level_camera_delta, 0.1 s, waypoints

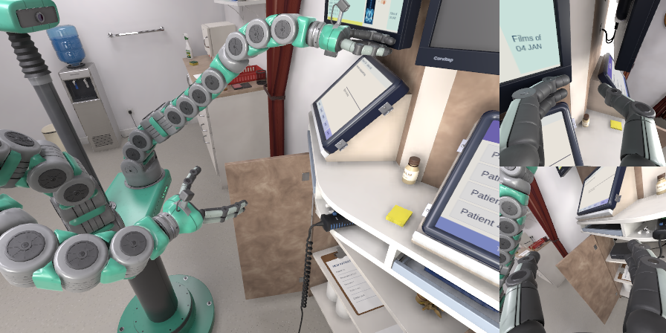R -111 407 527, 58 7 81, 74 38 -56, 126, tips 0 -75 146, 12 74 147, -12 74 147. L 295 147 674, 83 17 -53, -54 0 -84, 44, tips 0 32 145, 12 -27 146, -12 -31 146. Camera 878, -4 55 83, 100 8 0

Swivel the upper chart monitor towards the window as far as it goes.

R500500500 L502503500500501500504t500500500i500492501m500500500
